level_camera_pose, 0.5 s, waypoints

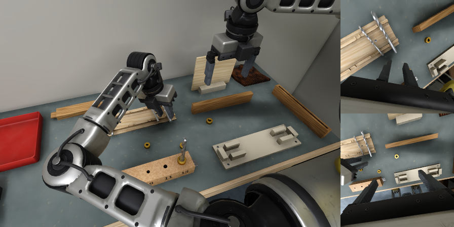R 169 341 456, 0 100 0, 94 0 34, 110. L -3 493 448, 30 95 6, 88 -25 -40, 31. Base. Camera 577, 2 74 67, 100 -3 0
R542585364500600500594500534110 L499623362530595506588475460031 B500500500

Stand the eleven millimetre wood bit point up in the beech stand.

L498623379512599490599489512028
